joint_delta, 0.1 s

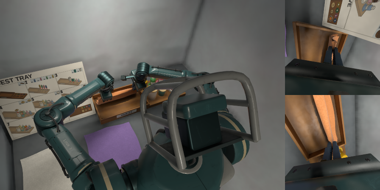R joints 84 29 -84 89 66 -82 -30, 577 -118 102, 36 0 -93, 93 0 36, 5. L joints 94 21 -98 84 -105 75 -24, 578 70 103, 36 0 -93, 93 0 36, 6. Torso joints 334. Base. Camera -104 243 903, 57 -35 -74, -45 -89 8

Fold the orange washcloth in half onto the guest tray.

R491512496530487502520501 L495509494531484496525499 B500500500
